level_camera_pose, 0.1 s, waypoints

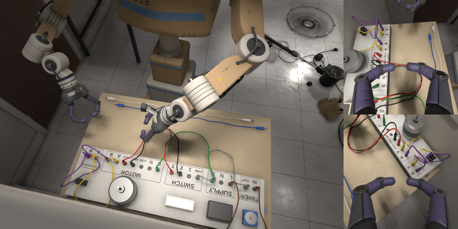R -345 740 360, 33 75 -57, -73 -19 -66, 22, tips 0 -19 130, 0 19 131. L -131 711 310, -64 77 8, 18 5 98, 21, tips 0 19 130, 0 -19 130. Base. Camera 890, -3 89 45, 100 4 0
R414685340533575443427481434022t500500500i500500500 L467678328436577508518505598021t500500500i500500500 B500500500

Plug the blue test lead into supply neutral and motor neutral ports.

L468678328436577508518505598022i500499500 B460559462
